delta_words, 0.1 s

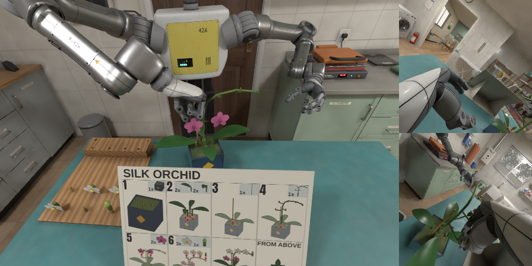R -35 349 486, 5 100 -6, 99 -4 14, 1, tips 16 36 134, 18 59 135, 7 49 68, -11 46 61. L 340 392 633, -87 26 -42, -43 0 90, 61, tips 12 -12 134, 25 -90 135, 6 -89 135, -11 -44 71. Base. Camera 593, -3 63 78, 100 5 0

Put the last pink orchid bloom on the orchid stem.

R up 1 close 1t500514495i502487495m500500501r500499501 L right 0 open 1t500500500i500500500m500500500r500500500 B500500500
